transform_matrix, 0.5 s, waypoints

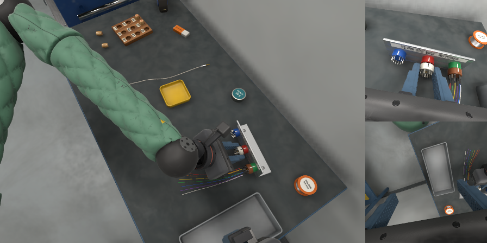R 539 63 262, 0 0 -100, 0 100 0, 110. L 691 278 30, 78 -8 -63, -10 -100 1, 25. Camera 485 158 622, 17 40 -90, 91 -41 -1
right matrix: -1.000 0.001 -0.001 0.539 0.001 1.000 -0.002 0.063 0.001 -0.002 -1.000 0.262; gripper: 0.110
left matrix: 0.624 -0.097 0.776 0.691 -0.054 -0.995 -0.081 0.278 0.780 0.009 -0.626 0.030; gripper: 0.025

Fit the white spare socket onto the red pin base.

right matrix: -1.000 0.001 -0.003 0.540 0.001 1.000 -0.003 0.063 0.003 -0.003 -1.000 0.262
left matrix: 0.614 -0.094 0.783 0.701 -0.052 -0.995 -0.080 0.277 0.787 0.008 -0.616 0.030; gripper: 0.000
